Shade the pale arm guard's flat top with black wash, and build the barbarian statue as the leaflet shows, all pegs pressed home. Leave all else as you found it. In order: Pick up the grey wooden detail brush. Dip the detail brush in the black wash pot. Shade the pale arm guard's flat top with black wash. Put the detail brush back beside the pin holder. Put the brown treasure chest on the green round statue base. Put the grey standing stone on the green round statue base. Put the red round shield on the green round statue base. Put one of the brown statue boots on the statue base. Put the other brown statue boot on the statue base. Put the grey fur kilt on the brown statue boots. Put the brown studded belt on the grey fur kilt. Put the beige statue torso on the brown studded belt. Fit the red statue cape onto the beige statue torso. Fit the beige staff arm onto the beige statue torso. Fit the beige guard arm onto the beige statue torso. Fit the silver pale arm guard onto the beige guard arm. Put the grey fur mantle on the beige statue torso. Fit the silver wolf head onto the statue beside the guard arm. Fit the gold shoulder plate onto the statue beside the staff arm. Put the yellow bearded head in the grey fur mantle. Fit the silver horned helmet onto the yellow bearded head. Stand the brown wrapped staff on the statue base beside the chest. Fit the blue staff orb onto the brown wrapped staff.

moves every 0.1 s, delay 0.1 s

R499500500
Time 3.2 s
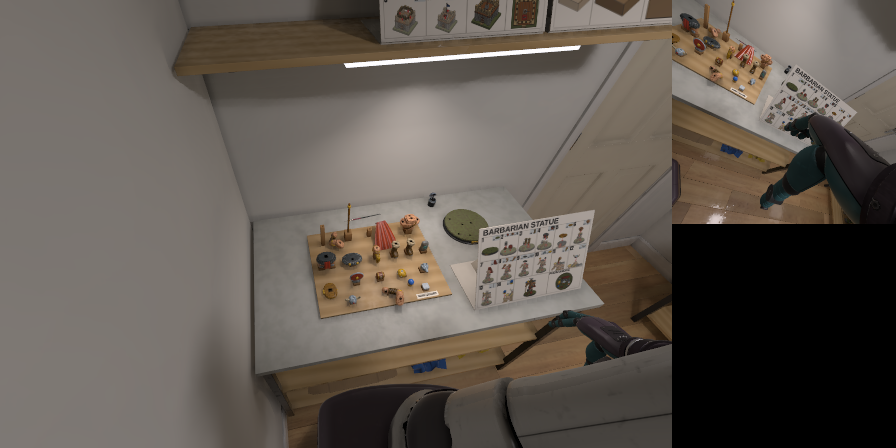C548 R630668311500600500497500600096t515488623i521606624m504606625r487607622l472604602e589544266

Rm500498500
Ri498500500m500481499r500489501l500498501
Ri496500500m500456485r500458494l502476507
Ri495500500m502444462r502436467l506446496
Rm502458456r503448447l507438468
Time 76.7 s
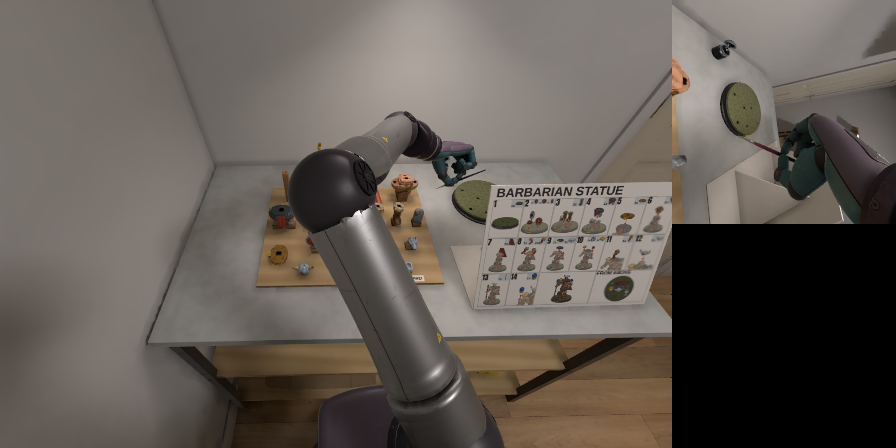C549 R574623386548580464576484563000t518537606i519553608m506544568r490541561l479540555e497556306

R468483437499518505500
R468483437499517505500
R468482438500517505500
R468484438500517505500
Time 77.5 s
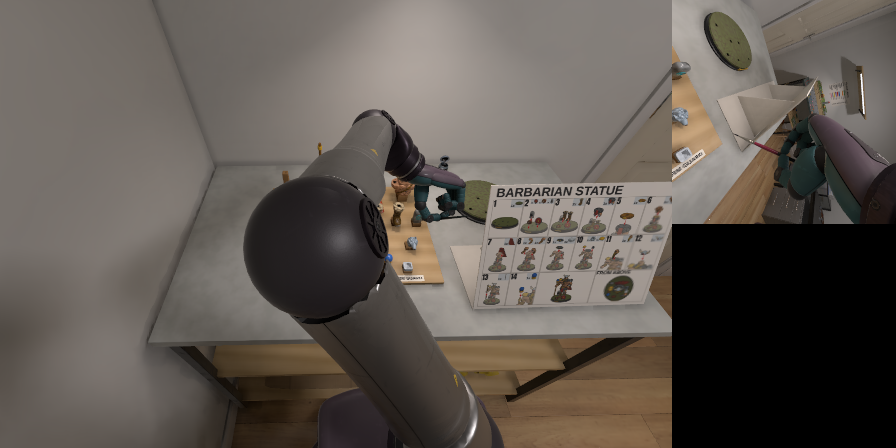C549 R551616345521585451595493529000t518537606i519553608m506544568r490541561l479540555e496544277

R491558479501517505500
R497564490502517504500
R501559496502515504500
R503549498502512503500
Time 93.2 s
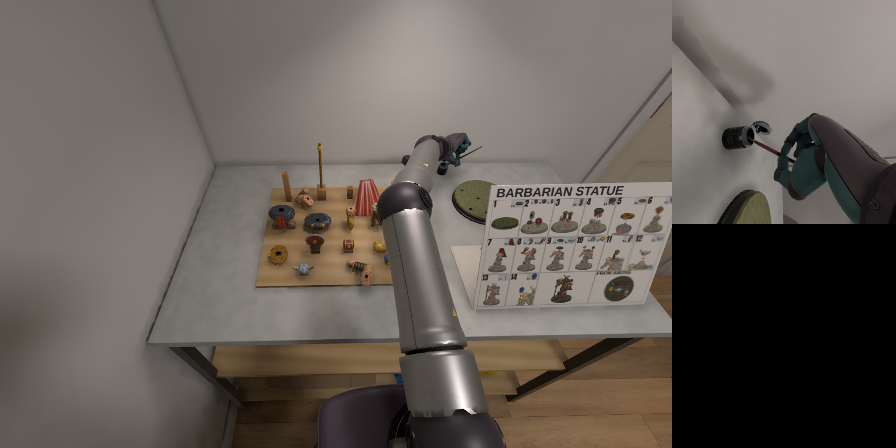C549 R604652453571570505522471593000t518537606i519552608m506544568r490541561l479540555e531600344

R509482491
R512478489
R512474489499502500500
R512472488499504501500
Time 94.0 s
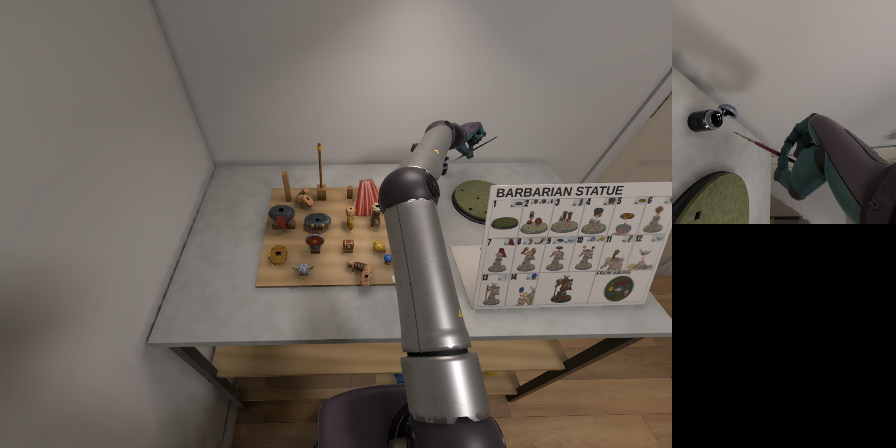C549 R606639442570572497532473591000t518537606i519552608m506544568r490541561l479540555e528587340

R472490450498515503500
R469490444498516504500
R467489441498518504500
R467489440498518505500
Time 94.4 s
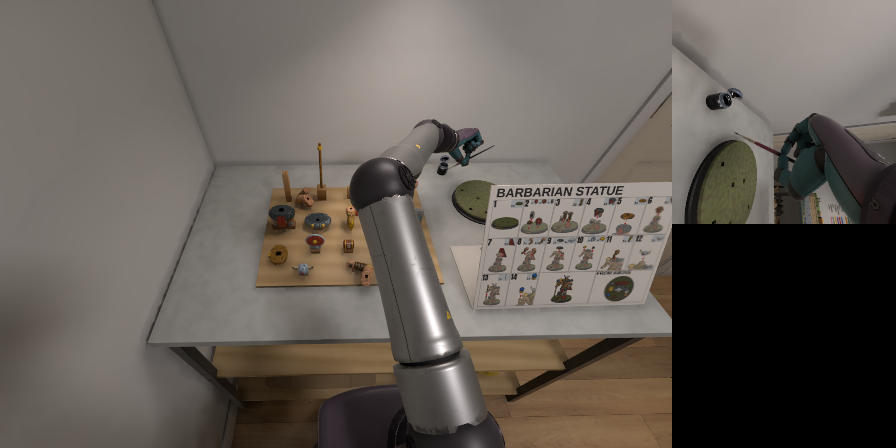C549 R596635424565575484549476584000t518537606i519552608m506544568r490541561l479540555e514578333

R467490440498518505500
R467490439498518505500
R467490439498518505500
R468490439498518505500t500502499
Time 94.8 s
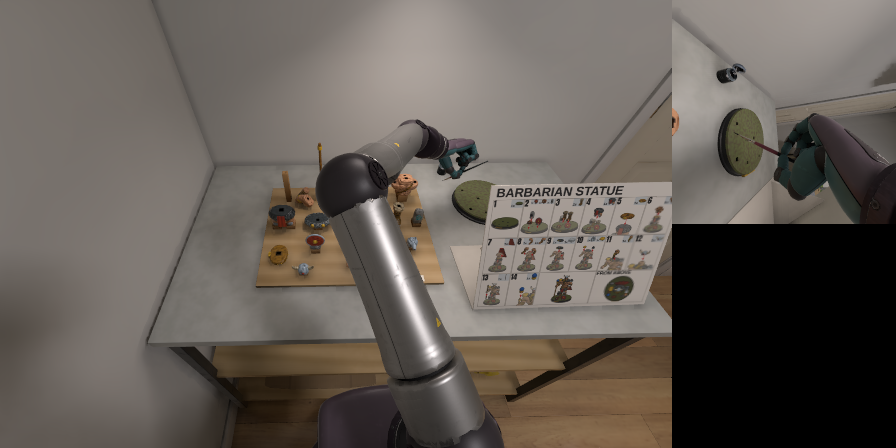C549 R584632404556578471566481573000t518537606i519552608m506544568r490541561l479540555e503569322

R468490439498518505500
R468490439499518505500
R468490439499518505500
R468490439499518505500
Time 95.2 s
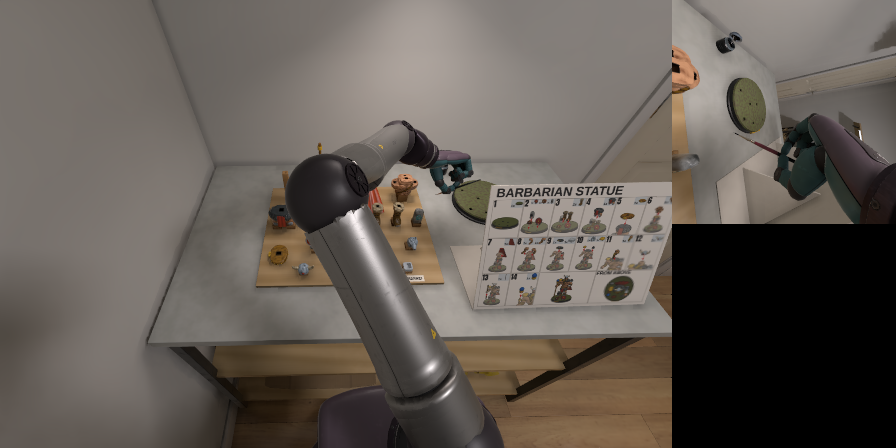C549 R573629383544581460580485558000t518537606i519552608m506544568r490541561l479540555e496561311

R468490439499519505500
R468490440500519505500
R468490439500518505500
R469490439500518505500
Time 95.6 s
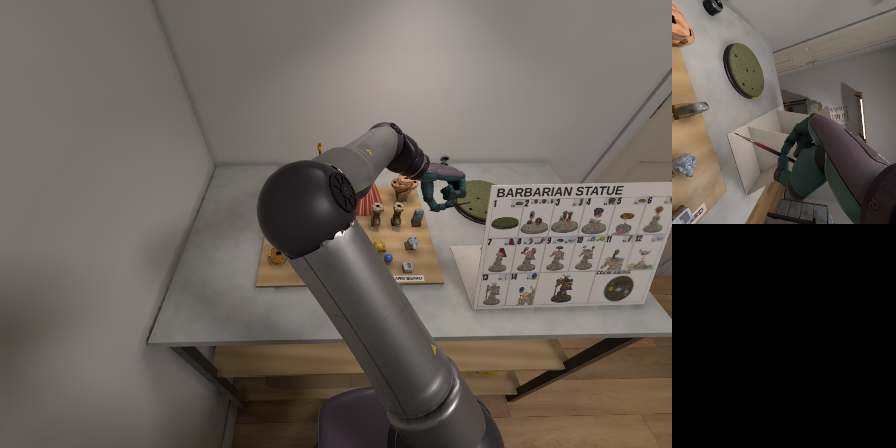C549 R563627366532583454590489543000t518537606i519552608m506544568r490541561l479540555e492555298

R469491439500518505500
R470493441500518505500
R473503446501517505500
R477517453501516504500
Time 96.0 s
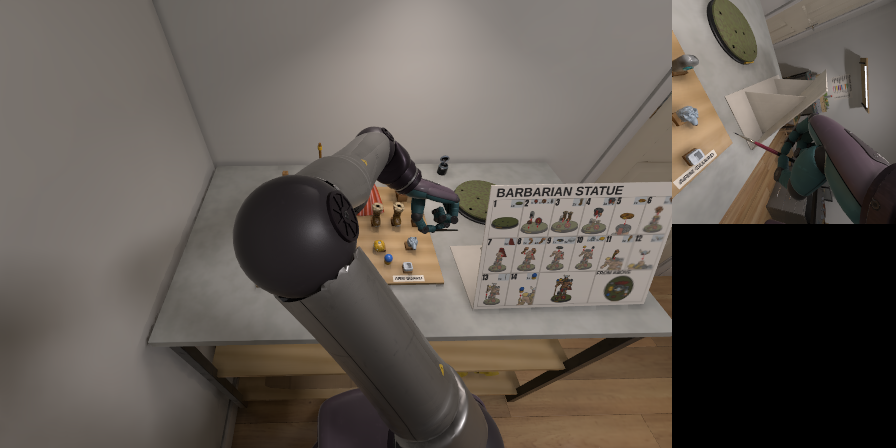C549 R552625346518585450597494524000t518537606i519552608m506544568r490541561l479540555e492548284

R485534468501516504500
R492546482501515504500
R498548492501514504500
R501542497501511503500
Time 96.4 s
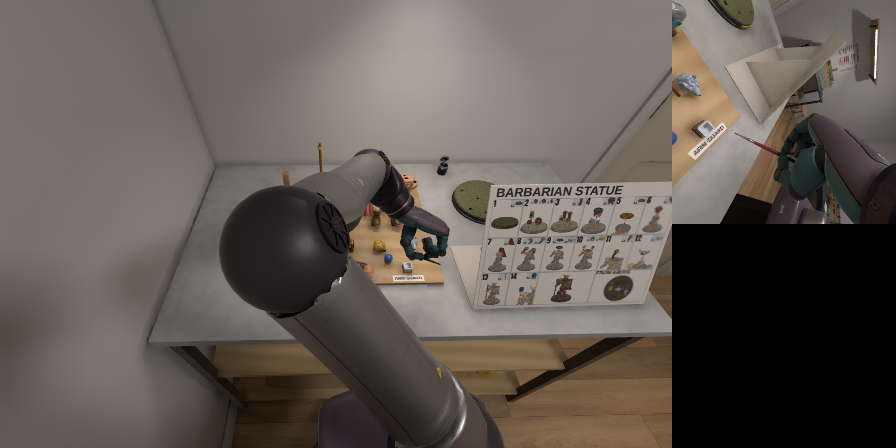C548 R549636344504586449600498505000t518537606i519552608m506544568r490541561l479540555e491547293

R502531498
R502522498501503501500
R501514499
R501509499
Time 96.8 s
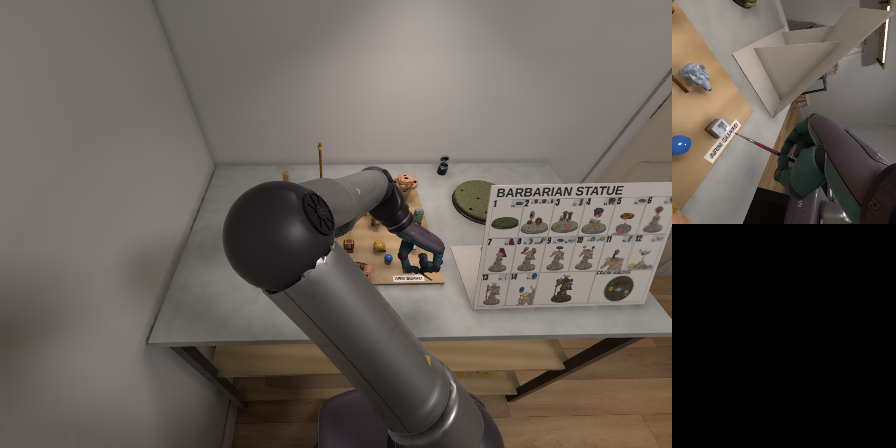C549 R547647338501586449600499501000t518537606i519552608m506544568r490541561l479540555e487555292

hold
R501502499
hold
hold
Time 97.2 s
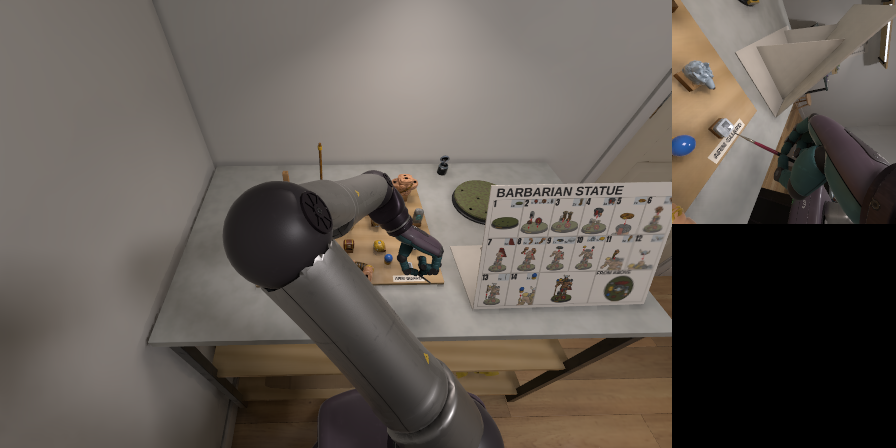C549 R547649338501586450600500501000t518537606i519552608m506544568r490541561l479540555e487556293

hold
R503500502
R504502504
R505504505
R504505504t500503498i501498499
R503505502
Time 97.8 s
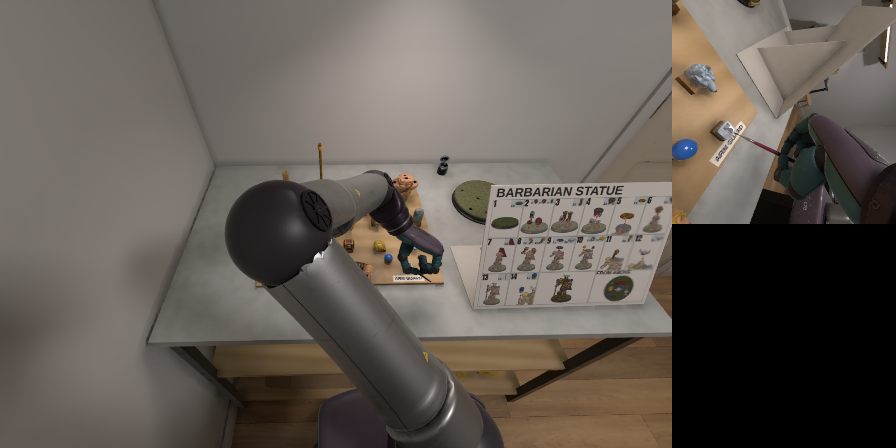C549 R548650339501586450600499501000t518537606i519552608m506544568r490541561l479540555e486557295

R501505500
hold
hold
hold
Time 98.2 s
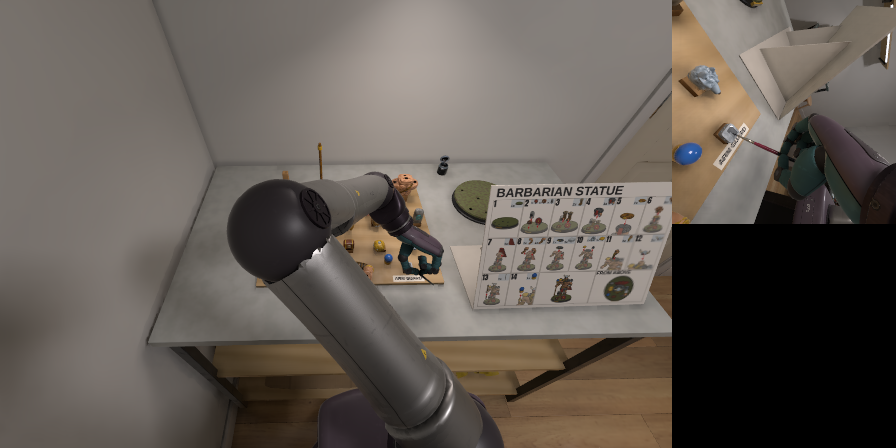C549 R548651340501586450600500501000t518537606i520553608m506544568r490541561l479540555e486558296

hold
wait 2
R502500500
hold
hold
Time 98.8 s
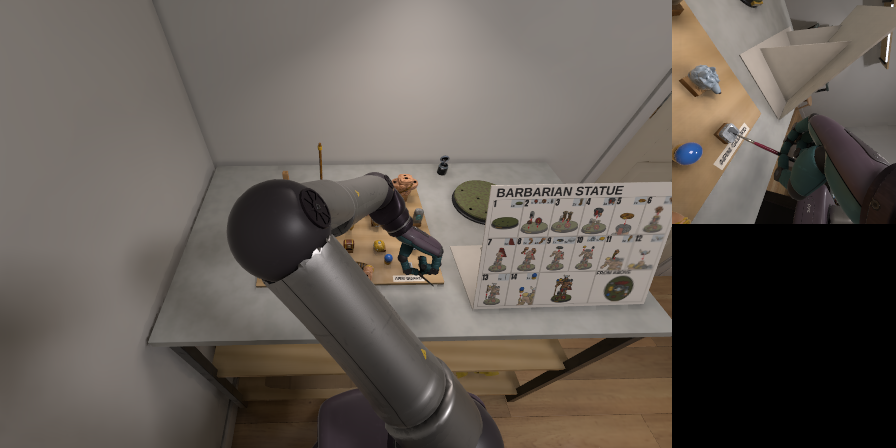C549 R548651340501586450600500501000t518537606i520553608m506544568r490541561l479540555e486558296

hold
R504500494
R507501490
R507501492
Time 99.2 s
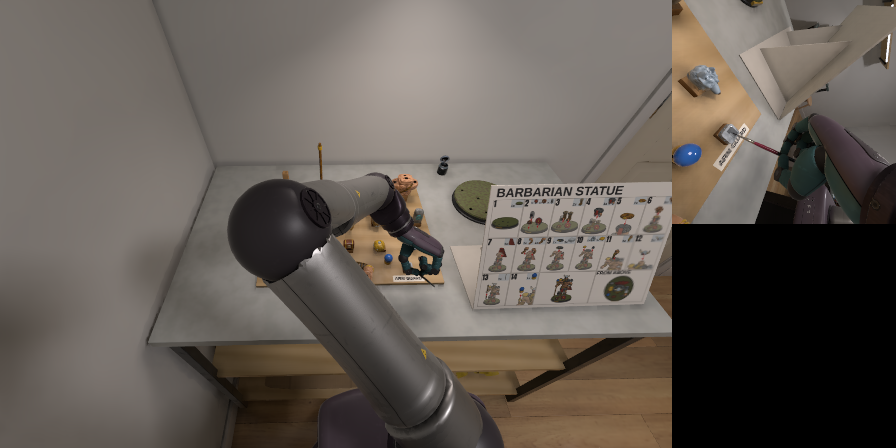C549 R550652338501586450600500501000t518537606i520553608m506544568r490541561l479540555e486557296

R504500499
R502500505
R501500508
R501500508
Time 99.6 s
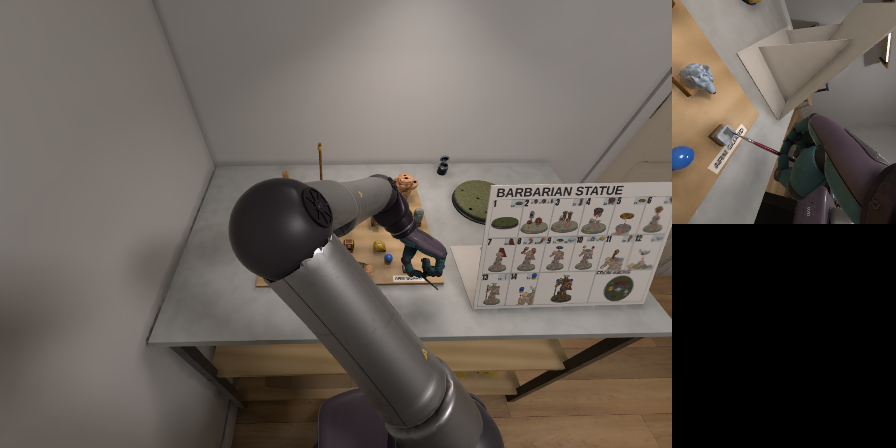C549 R550652339501586450600500501000t518537606i520553608m506544568r490541561l479540555e487558297

R500500506
R500499501
R501499497
R501499493
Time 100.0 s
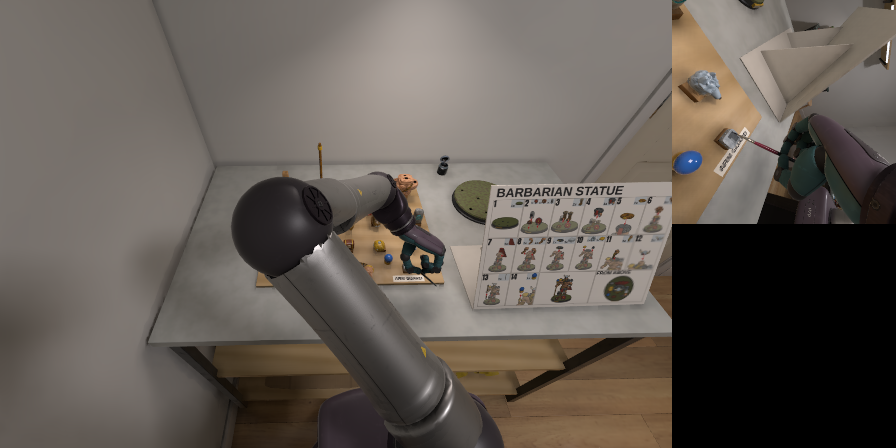C549 R550652341501586450600500501000t518537606i520553608m506544568r490541561l479540555e487558297

R501500491
R501500490
R501500492
R501499497
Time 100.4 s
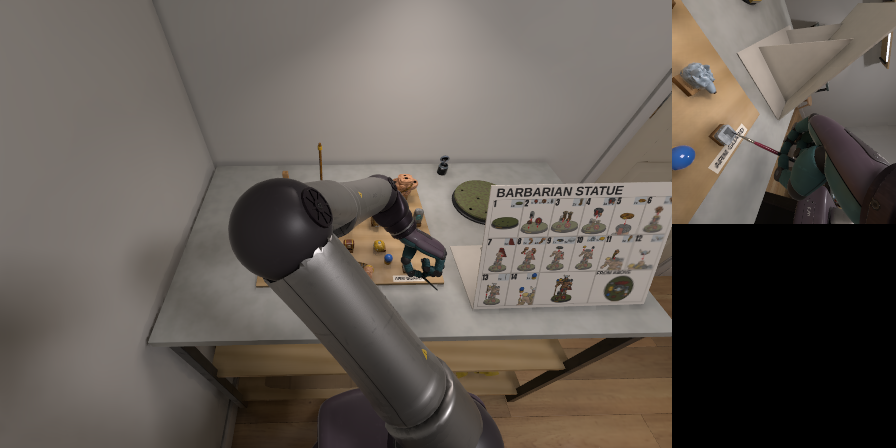C549 R550652338501586450600500501000t518537606i520553608m506544568r490541561l479540555e487557296

R501499501
R501499505
R500500507
R500500508
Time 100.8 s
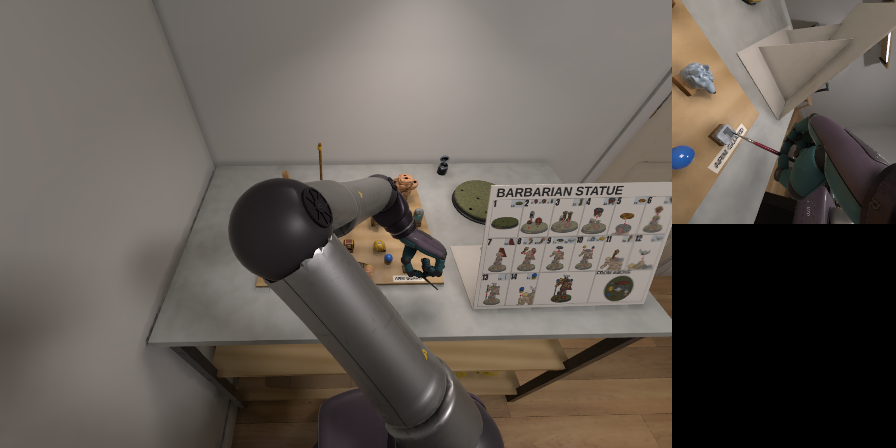C549 R550652339501586450600500501000t518537606i520553608m506544568r490541561l479540555e487558296

R500500507
R500500504
hold
R500499498
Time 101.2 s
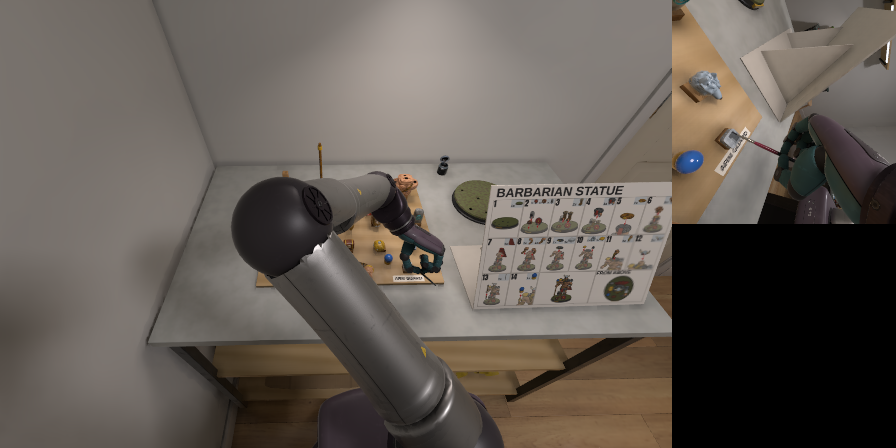C549 R549652341501586450600500501000t518537606i520553608m506544568r490541561l479540555e487559298

R500499495
R501499492
R501500490
R501500490
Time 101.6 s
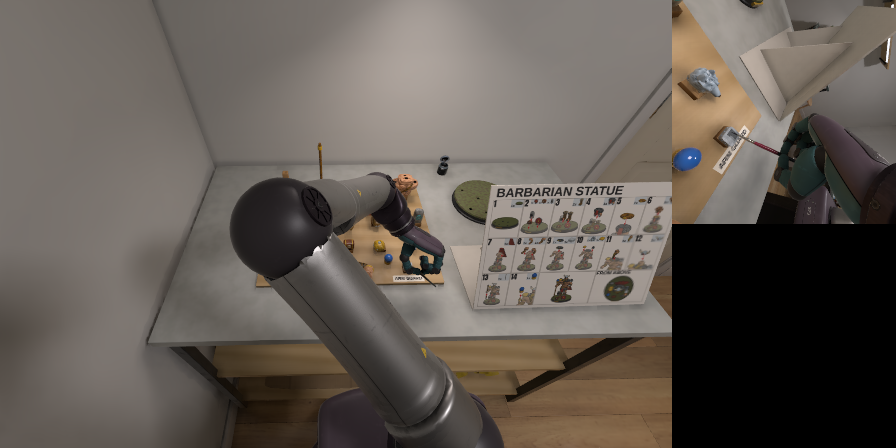C549 R549652340501586450600500501000t518537606i520553608m506544568r490541561l479540555e487558296

R501500491
R501499496
R501499501
R500499506
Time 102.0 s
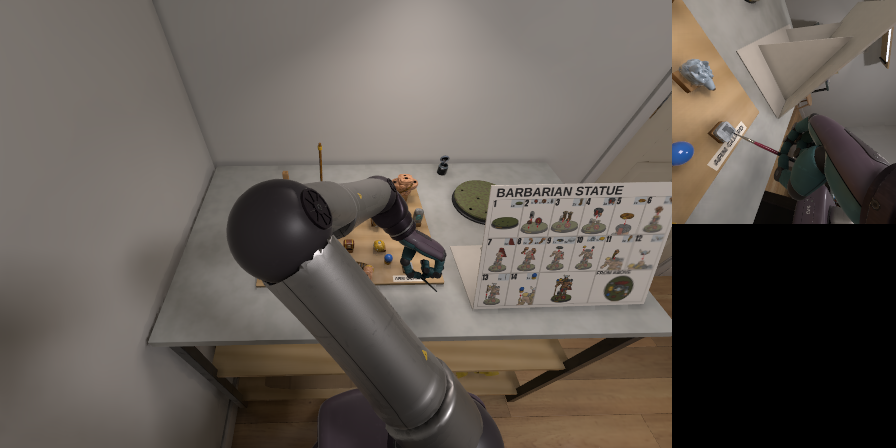C549 R549652338501586450600500501000t518537606i520553608m506544568r490541561l479540555e487557295

R500500508
R500500508
R501500506
R501500502
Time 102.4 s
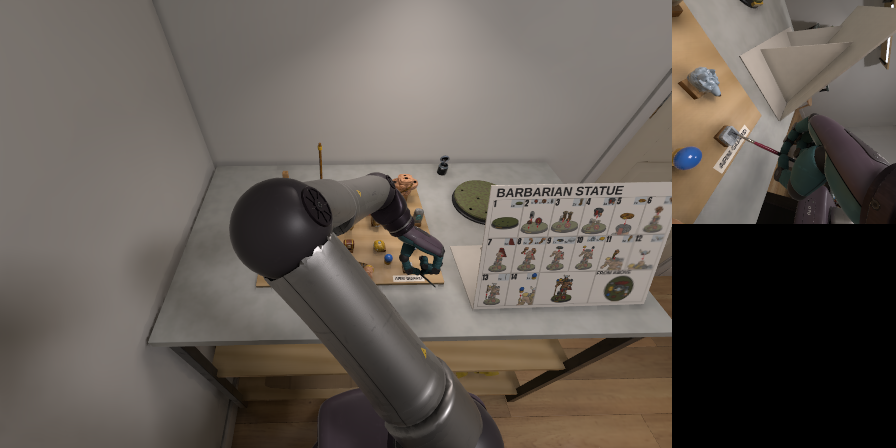C549 R549652341501586450600500501000t518537606i520553608m506544568r490541561l479540555e487558297

R501500497
R501499493
R501499490
R501499490
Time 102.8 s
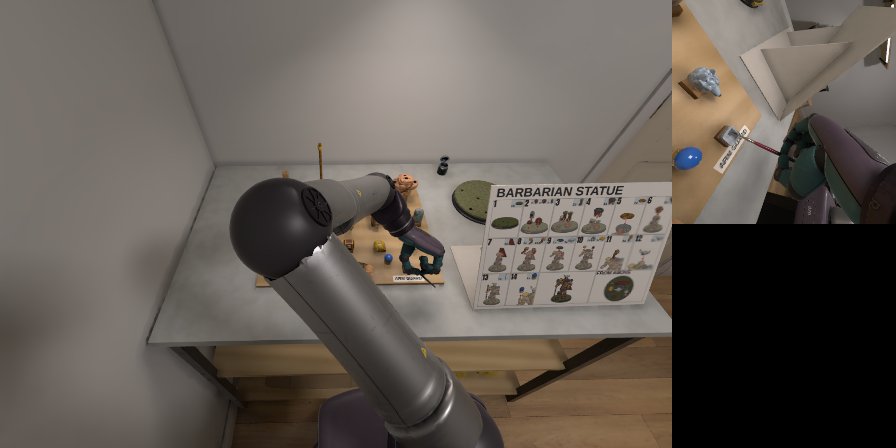C549 R549652339501586450600500501000t518537606i520553608m506544568r490541561l479540555e487558296

R501500492
hold
R500500499
R500499502
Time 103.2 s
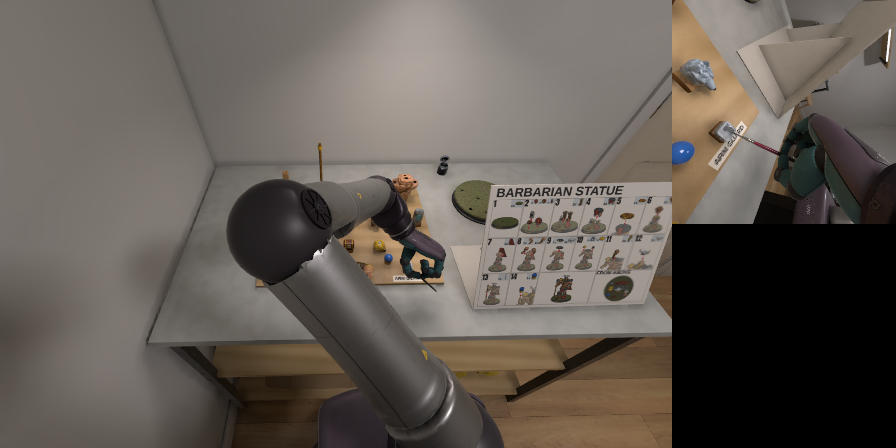C549 R549652338501586450600500501000t518537606i520553608m506544568r490541561l479540555e486557295

R499499503
R500500504
R500500506
R500500507
